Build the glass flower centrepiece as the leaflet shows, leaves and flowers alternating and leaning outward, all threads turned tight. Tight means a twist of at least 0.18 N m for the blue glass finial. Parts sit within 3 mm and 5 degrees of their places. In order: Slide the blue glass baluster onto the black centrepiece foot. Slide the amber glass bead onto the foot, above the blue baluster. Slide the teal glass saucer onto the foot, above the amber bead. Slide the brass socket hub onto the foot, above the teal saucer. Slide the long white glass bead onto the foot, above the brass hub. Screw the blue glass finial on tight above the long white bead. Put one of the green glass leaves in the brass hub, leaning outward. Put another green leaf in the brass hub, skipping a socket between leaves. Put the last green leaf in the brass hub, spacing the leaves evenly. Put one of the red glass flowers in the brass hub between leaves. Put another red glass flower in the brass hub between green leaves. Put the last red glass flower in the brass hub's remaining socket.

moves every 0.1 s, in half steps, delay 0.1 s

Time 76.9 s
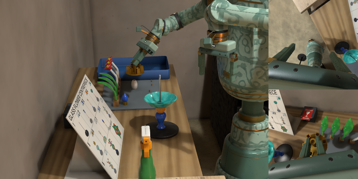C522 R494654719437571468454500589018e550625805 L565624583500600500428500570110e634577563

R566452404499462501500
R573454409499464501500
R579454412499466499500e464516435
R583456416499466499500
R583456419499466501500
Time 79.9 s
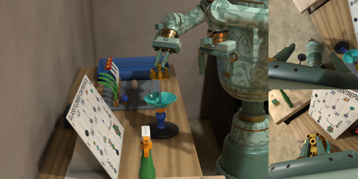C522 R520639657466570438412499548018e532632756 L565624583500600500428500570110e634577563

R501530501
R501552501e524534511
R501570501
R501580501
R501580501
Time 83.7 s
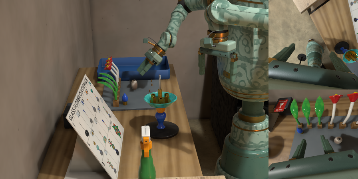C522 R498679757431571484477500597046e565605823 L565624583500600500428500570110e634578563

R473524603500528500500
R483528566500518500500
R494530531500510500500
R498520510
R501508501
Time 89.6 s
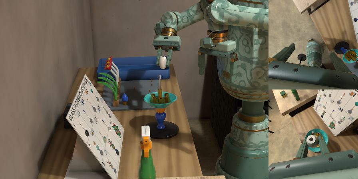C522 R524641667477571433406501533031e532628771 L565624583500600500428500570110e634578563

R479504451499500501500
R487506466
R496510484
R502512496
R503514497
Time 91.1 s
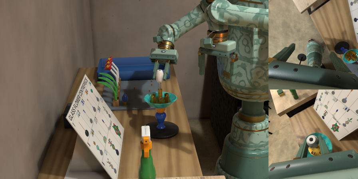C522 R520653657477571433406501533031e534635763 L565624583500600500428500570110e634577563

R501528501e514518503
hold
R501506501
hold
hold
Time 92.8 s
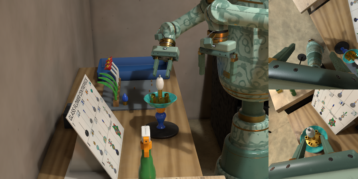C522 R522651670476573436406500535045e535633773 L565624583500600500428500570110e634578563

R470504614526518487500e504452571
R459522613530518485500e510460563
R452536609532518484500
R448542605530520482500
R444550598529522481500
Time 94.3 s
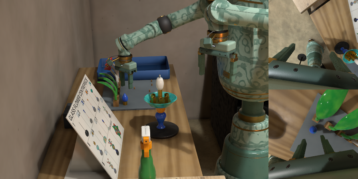C522 R483689730501600500431501573045e533623782 L564624583500600500428500570110e634577563

hold
hold
hold
R497506500
R496516498
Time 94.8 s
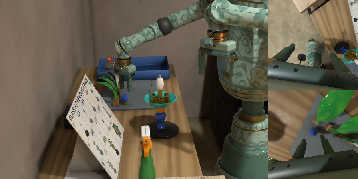C522 R482691729501600500431500573045e533625780 L565624583500600500428500570110e634577563

R493526496
R493534496
R494544497
R499550499
R501546499
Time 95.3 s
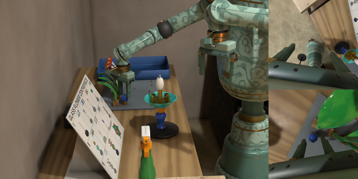C522 R480700729501600500431500573045e533628775 L565624583500600500428500570110e634577563

R501534501499500501500
R501518501
hold
hold
R500498500500500500479
hold
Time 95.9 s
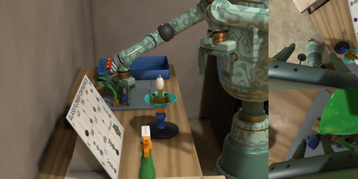C522 R481706729500600500431500573045e534631773 L565624583500600500428500570110e634577563

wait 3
R500500500500500500490
hold
hold
R500480500
R501456499500498500500
R509424486500490500500
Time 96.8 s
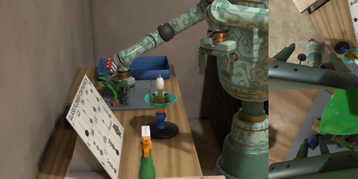C522 R480705728501600500431500573031e534631773 L565624583500600500428500570110e634577563

R521402467500480500500
R534400443500464500500
R546412423501450499500
R552420412501444499500
R552422409499444499500
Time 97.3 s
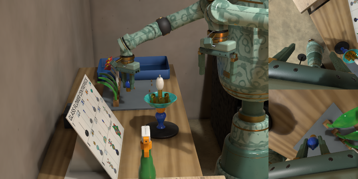C522 R487682718500600500415500553031e530623775 L565624583500600500428500570110e634577563

R552424409499444499500
R552422409500444497500
R553422411501444499500
R552422412500444500500
R550422414499444499500
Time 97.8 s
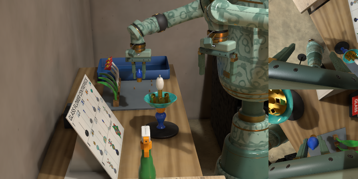C522 R501662694500600500400500504031e524615762 L565624583500600500428500570110e634577563

R550422414499444499500
R549426415499446499500
R546434421500452500500
R538458436500468500500
R528482454500484500500
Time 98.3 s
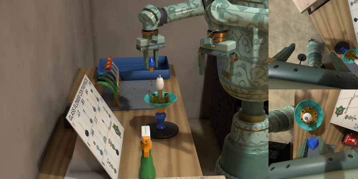C522 R514643671501600500410501456031e522604741 L565624583500600500428500570110e634577563

R515496478
R504498493
hold
hold
R506500492499500499500
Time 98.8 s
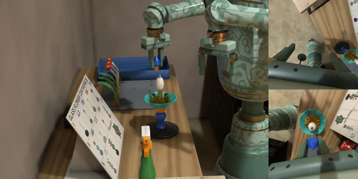C522 R517640665501600500413501450031e523602735 L565624583500600500428500570110e634577563

R512502481
R515504472
R515504469499500499500
R510508482
R504510496
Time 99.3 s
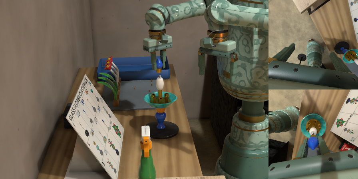C522 R520641660502600500413502450031e524603730 L565624583500600500428500570110e634577563

R500512506
R498512507
R498512504
R501510501
R503506500
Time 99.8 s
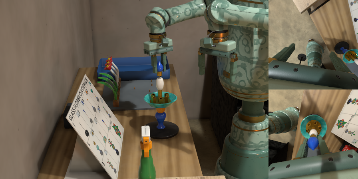C522 R520645660503600499413502450031e525606731 L565624583500600500428500570110e634577563

hold
hold
R500498503
hold
R500502503
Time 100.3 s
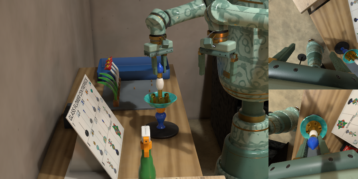C522 R521646659503600499413502450031e525606730 L565624583500600500428500570110e634577563

R500504503
R500506503
R500506503500504500500
R500506503500524500500
R500506503500548500500
R500506503501572501500
R500506503501590501500
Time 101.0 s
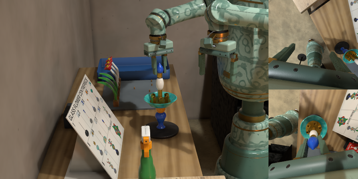C522 R521646659503600499406502466031e525605731 L565624583500600500428500570110e634577563

R500506503500604500500
R500506503500612500500
R498506504501616499500
R497506503501618499500
R497506503501618499500
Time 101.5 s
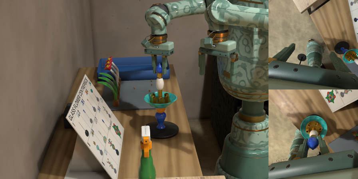C522 R521646659501600497417502555031e523598733 L565624583500600500428500570110e634577563

R497504503500618500500
R497504503500618500500
R497504503500618500500
R497504503500618500500
R497504506500620500500
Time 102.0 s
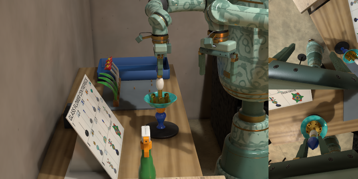C522 R521646659498600498508502600031e523588733 L565624583500600500428500570110e634577563

R497504506500620500500
R497504506500618500500
R497504506500618500500
R497504506500618500500
R498504507500620500500
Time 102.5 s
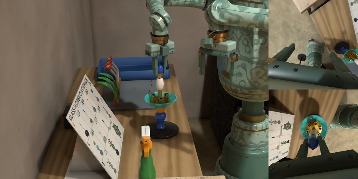C522 R521646659498600500592502540031e524579730 L565624583500600500428500570110e634577563

R500504506500620500500
R500504506501618499500
R500504506501618499500
R500504506500618500500
R500504506500618500500
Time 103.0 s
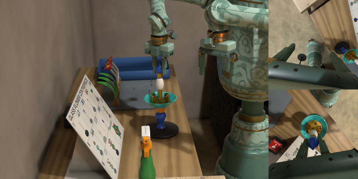C522 R520646659499600502578502438031e527570727 L565624583500600500428500570110e634577563

R501504504500618500500e506488497
R501504504500616500500e498502504
R501504504499610499500e497502506
R501502504499600499500e498498504
R501502504500582500500e497502506
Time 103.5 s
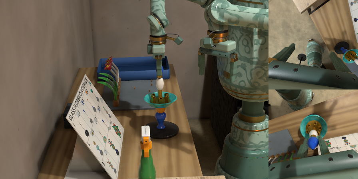C522 R520646659502600502485502401031e529566726 L565624583500600500428500570110e634578563

R500502503500564500500
R500502503500538500500
hold
hold
hold
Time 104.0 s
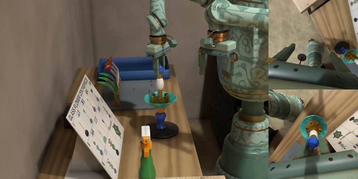C522 R520646659503600501442502419031e529565726 L565624583500600500428500570110e634577563

R500504503500500500511
hold
hold
hold
R501498501500488500500
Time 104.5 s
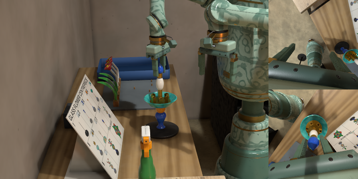C522 R520647660503600501442502419042e529566726 L565624583500600500428500570110e634577563

R501498501500464500500
R500498500499436501500
R500500500499412501500
R501500501500396500500
R501500501500388500500
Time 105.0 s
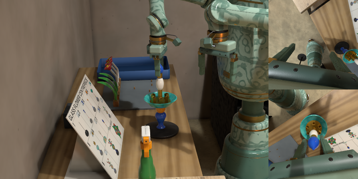C522 R520647660502600501481501402042e527570728 L565624583500600500428500570110e634577563

R499500501500384500500
R500500500501382501500
R500500500499382501500
R501500501500382500500
R501500501500382500500
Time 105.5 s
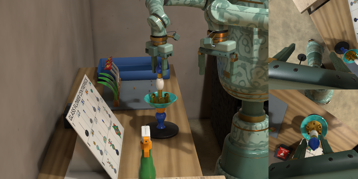C522 R520647660500600502577501436042e524580730 L565624583500600500428500570110e634577563

R500500500500382500500
R501500499500382500500
R501500499500382500500
R501500501500382500500
R501500501500382500500
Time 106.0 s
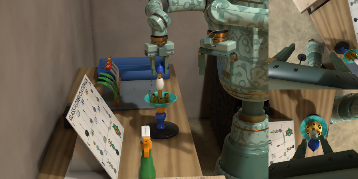C522 R520647659499600500592501538042e523590732 L565624583500600500428500570110e634577563

R501500501500382500500
R501500499500384500500
R501498499500382500500
R503498500500382500500
R501500501500382500500
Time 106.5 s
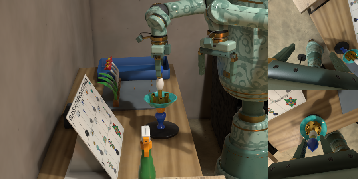C522 R520647659500600499509501600042e523599732 L565624583500600500428500570110e634577563

R501500501501382501500
R501500501501384501500
R500500500500390500500
R500500500500402500500
R501500501501422501500e509526492
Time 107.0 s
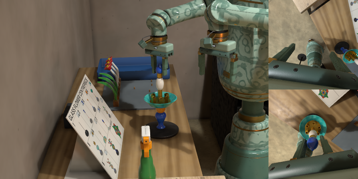C522 R520647659500600500417501556042e525607730 L565624583500600500428500570110e634577563

R501500501501450501483
R501500499500478500500
R500498500
hold
R500498500500514500500
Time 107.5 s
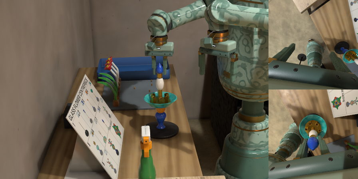C522 R521647660500600500402500519031e526611729 L565624583500600500428500570110e634577563

R500498500500536500490
R500498500500564500500
R500498500500588500500
R499498501500606500500
R499498501500614500500e493472507
